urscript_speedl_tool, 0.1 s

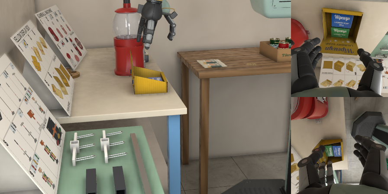R 42 282 1658, -3 100 -1, 100 3 8, 79, tips 0 -49 145, 23 47 147, 0 48 147, -23 48 147. L -8 281 1527, -22 97 -1, 9 1 -100, 98, tips 0 59 145, 23 -57 146, 0 -57 147, -23 -57 147. Base. Camera 460, -1 31 95, 100 3 0

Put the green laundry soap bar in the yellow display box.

halt
